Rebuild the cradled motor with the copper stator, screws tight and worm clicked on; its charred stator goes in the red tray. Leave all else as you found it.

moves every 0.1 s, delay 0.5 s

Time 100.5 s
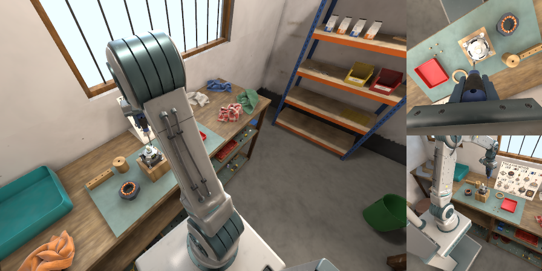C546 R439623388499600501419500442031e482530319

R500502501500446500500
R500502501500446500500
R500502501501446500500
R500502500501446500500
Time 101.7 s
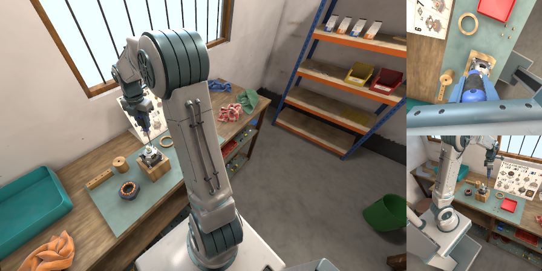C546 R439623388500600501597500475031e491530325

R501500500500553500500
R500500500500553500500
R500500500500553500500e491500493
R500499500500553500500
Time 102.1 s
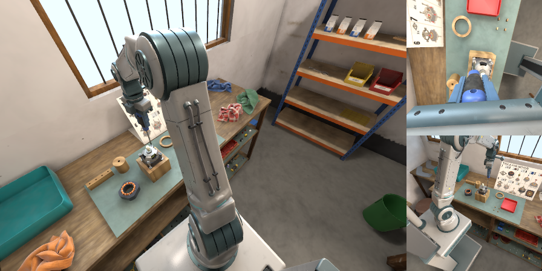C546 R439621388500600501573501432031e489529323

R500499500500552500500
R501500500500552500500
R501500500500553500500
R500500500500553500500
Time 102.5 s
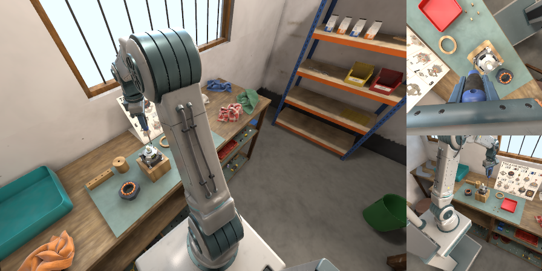C546 R439621388500600501501501400031e486529321

R500500500500553500500
R500500500500553500500
R500500500500553500500
R500500500500553500500
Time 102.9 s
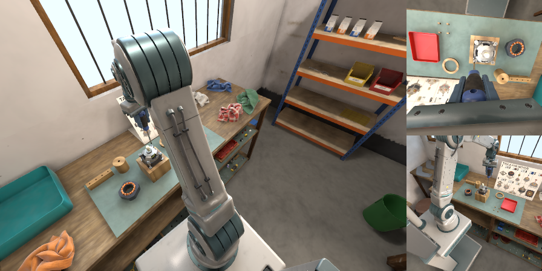C546 R440621388500600501430501429031e483529319

R500500500500553500500
R500499499500553500500
R500499499500552500500
R500500500500552500500
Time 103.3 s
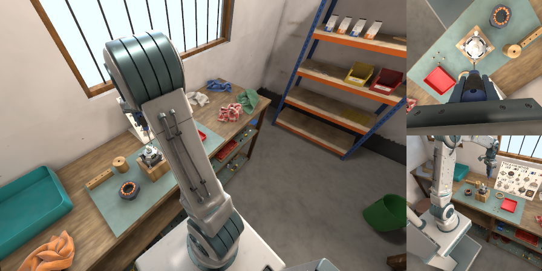C546 R439621388500600501400500501031e480530317

R500500500500553500500
R500500500500553500500
R500500500500553500500
R500500500500549500500
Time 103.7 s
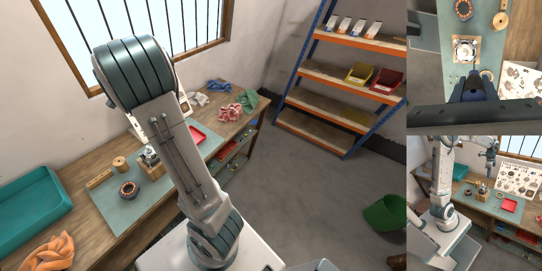C546 R439621388500600500431500572031e477530315

R500503500500531499500
R501507500
R500506500
R501503500500500500500
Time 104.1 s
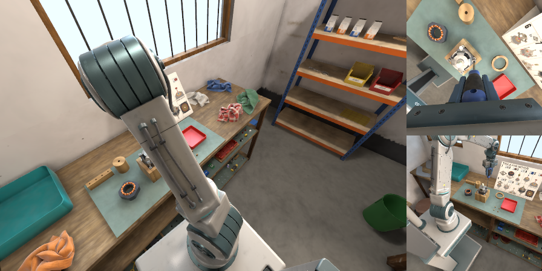C546 R439621388499600500504500600031e473531313

hold
R500502500
R500502500500496500500
R500502499500478500500
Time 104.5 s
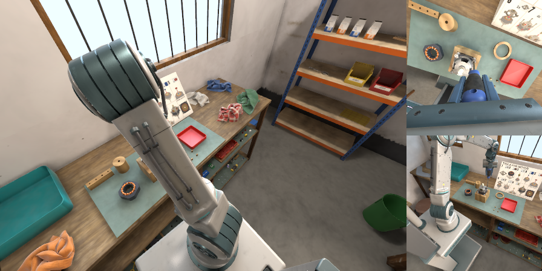C546 R439623388500600500531500595031e471532313

R500502499500458500500
R500502499500449500500
R500502500499447500500
R500502500499447500500
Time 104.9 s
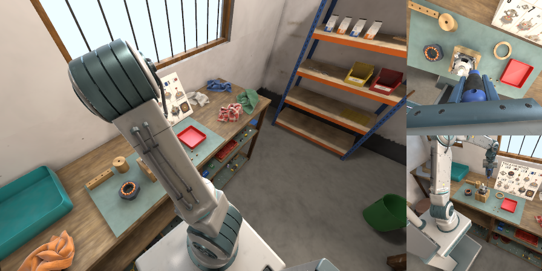C546 R439623388499600500529500596031e471532313

R500502500500447500500
R501502500500447500500
R501502500500447500500
R501502500500447499500
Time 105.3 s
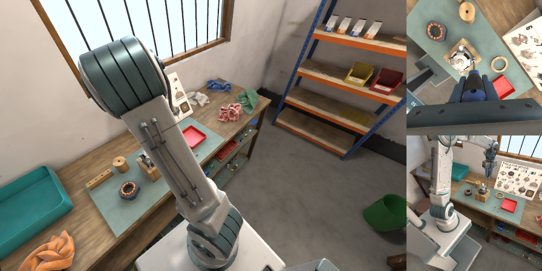C546 R439623388500600501462499593031e475531315

R500502500500446499500
R500502501500446499500
R501502501500447499500
R501502501500447500500
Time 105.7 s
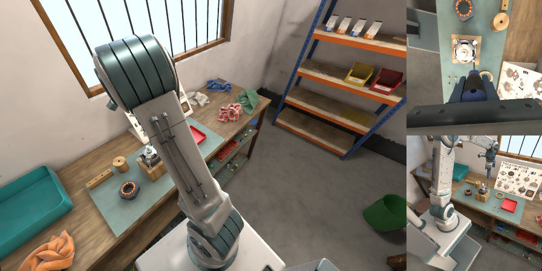C546 R439623388499600501405499530031e479530317

R501502500500447500500
R500502500500447500500
R500502500501447499500
R500502501501447500500
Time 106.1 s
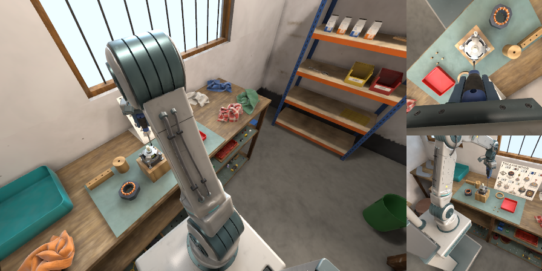C546 R439623388500600501408500462031e482530319

R500502501500446500500
R500502501500446500500
R500502500500447500500e503500503
R500502500501447500500
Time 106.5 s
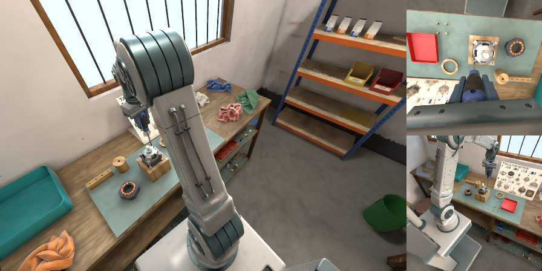C546 R439623388499600501461501408031e485530321

R500502500501447500500
R500502500500447500500
R500502501500447500500
R500502500500447500500
